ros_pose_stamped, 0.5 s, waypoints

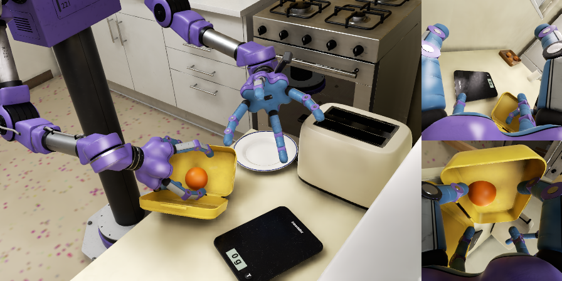R 655 -234 84, 32 70 -63, 59 38 72, 124, tips 0 -71 179, 75 1 179, 0 72 179, -72 0 179. L 873 -174 250, 53 -84 -15, -13 -26 96, 195, tips 0 110 179, 110 0 179, 0 -110 179, -110 0 179. Camera 1239 -897 832, -49 64 -60, 84 54 -11
right_pose: {position: {x: 0.6548, y: -0.2336, z: 0.0842}, orientation: {x: 0.357, y: 0.830, z: 0.427, w: 0.009}}
right_gripper: {position: 0.1243}
right_thumb: {thumb_x: 0.0000, thumb_y: -0.0715, thumb_z: 0.1790}
right_index: {index_x: 0.0755, index_y: 0.0008, index_z: 0.1790}
right_middle: {middle_x: 0.0000, middle_y: 0.0724, middle_z: 0.1785}
right_ring: {ring_x: -0.0723, ring_y: -0.0002, ring_z: 0.1787}
left_pose: {position: {x: 0.8733, y: -0.1735, z: 0.2503}, orientation: {x: 0.751, y: 0.116, z: 0.258, w: 0.597}}
left_gripper: {position: 0.1954}
left_thumb: {thumb_x: 0.0000, thumb_y: 0.1098, thumb_z: 0.1788}
left_index: {index_x: 0.1098, index_y: 0.0000, index_z: 0.1788}
left_middle: {middle_x: 0.0000, middle_y: -0.1098, middle_z: 0.1788}
left_ring: {ring_x: -0.1098, ring_y: 0.0000, ring_z: 0.1788}

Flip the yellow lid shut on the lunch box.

right_pose: {position: {x: 0.6664, y: -0.2491, z: 0.0776}, orientation: {x: 0.305, y: 0.892, z: 0.328, w: 0.069}}
right_gripper: {position: 0.1332}
right_thumb: {thumb_x: 0.0000, thumb_y: -0.0805, thumb_z: 0.1790}
right_index: {index_x: 0.0756, index_y: 0.0019, index_z: 0.1790}
right_middle: {middle_x: 0.0000, middle_y: 0.0728, middle_z: 0.1785}
right_ring: {ring_x: -0.0727, ring_y: -0.0002, ring_z: 0.1787}
left_pose: {position: {x: 0.8735, y: -0.1736, z: 0.2501}, orientation: {x: 0.751, y: 0.116, z: 0.258, w: 0.597}}
